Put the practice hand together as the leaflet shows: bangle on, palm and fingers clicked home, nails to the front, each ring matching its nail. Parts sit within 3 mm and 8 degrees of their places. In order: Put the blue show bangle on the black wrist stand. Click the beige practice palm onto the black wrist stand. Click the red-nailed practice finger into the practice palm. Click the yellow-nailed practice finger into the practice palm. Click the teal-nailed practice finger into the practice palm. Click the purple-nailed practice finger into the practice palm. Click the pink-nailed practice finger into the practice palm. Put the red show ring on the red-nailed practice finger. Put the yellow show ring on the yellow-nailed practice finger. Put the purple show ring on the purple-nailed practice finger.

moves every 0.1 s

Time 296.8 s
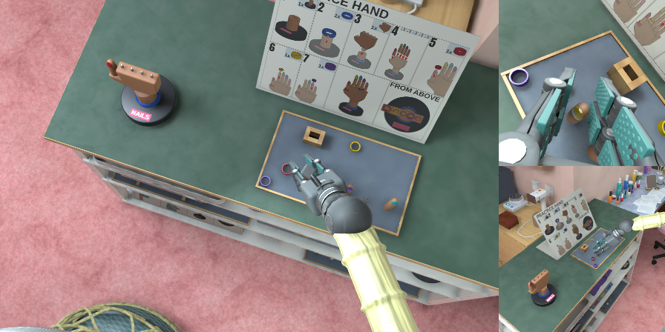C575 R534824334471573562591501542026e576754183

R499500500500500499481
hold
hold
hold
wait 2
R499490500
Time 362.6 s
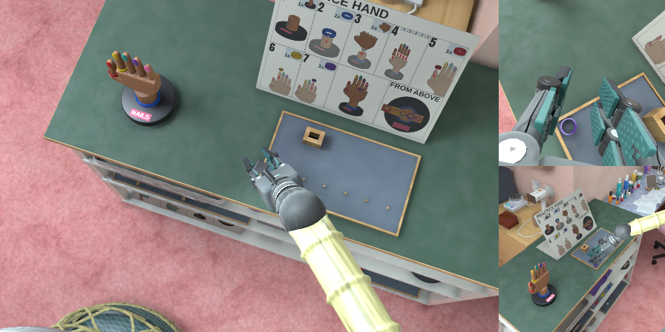C575 R511818334469573561589500546034e572740192

R505507494e499497495
R500502498
hold
hold
R499505500
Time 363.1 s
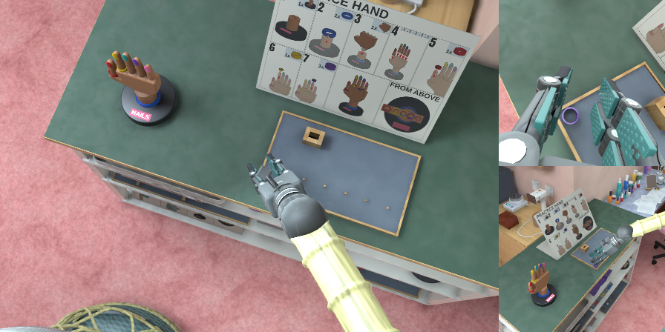C575 R513820332470574560590499544034e571739190

R499511499
R499515498
R500516498
R500514499
R499510500
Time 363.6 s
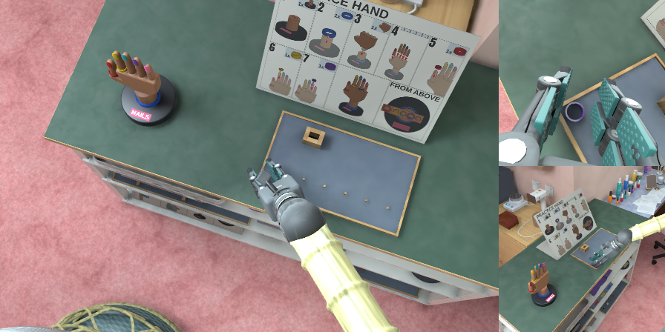C575 R513828331470574560590500545034e572741192

R499506500
hold
hold
R500500500500500501485
hold
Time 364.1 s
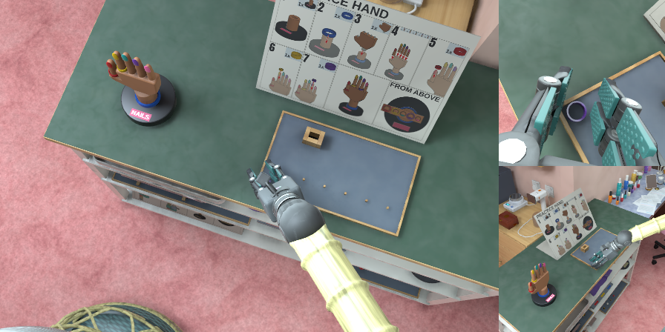C575 R513829331470574560590500545032e572741192

hold
hold
hold
hold
R498492501
R496482503500499499500
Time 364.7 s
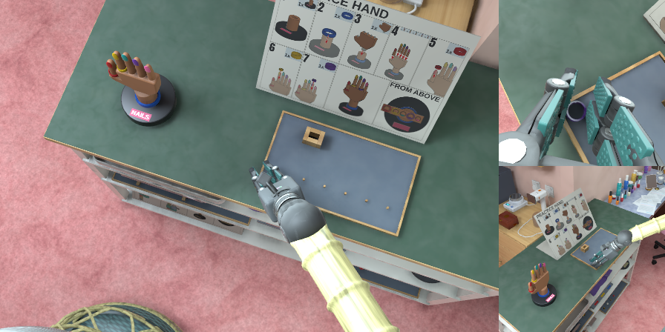C575 R513828331470574561590500545023e572741192

R489472509500496499500
R480467515499493500500
R474466520499491500500
R471466523500490500500
R468468524500489500500
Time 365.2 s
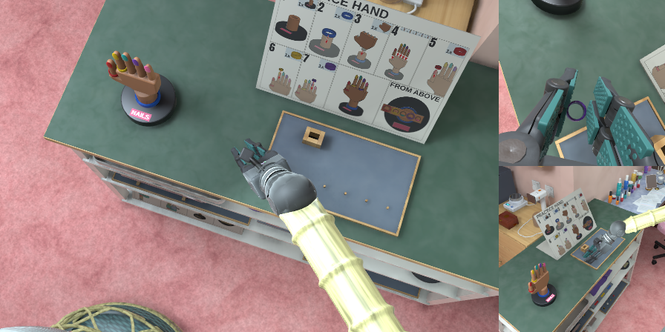C575 R502811340463575555583500556023e570737201

R468469525501488501500
R468470526501488501500
R468470525500488500500
R467471525500488500500
R467470526501488500500
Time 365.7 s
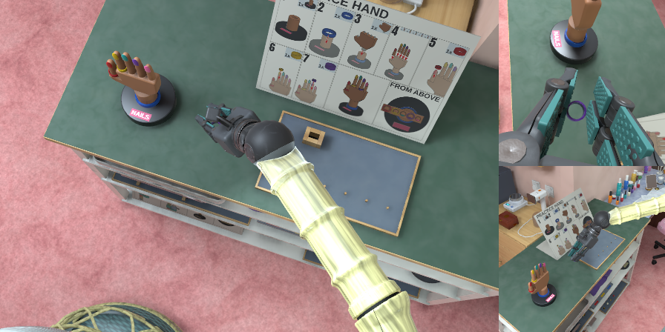C575 R484794354451575545567500574023e566736220

R468471526500488501500
R468471525500488501500
R466471525501488500500
R466471525501489500500
R465473525500489500500e476495539
